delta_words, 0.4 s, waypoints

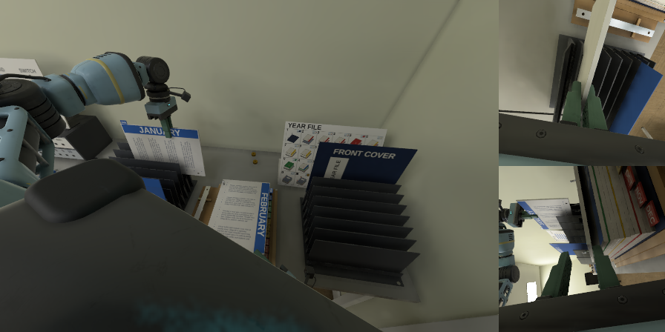R 26 584 187, -69 5 73, 8 100 0, 30. L -294 378 544, -3 99 -16, -13 -16 -98, 5. Base. Head 30 45. Camera 681, 0 71 71, 100 0 0

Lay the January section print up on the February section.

R right 22 up 62 away 10 tipaway 13 tipright 13 close 1 L right 141 up 2 near 20 tipright 1 close 5 B500500500
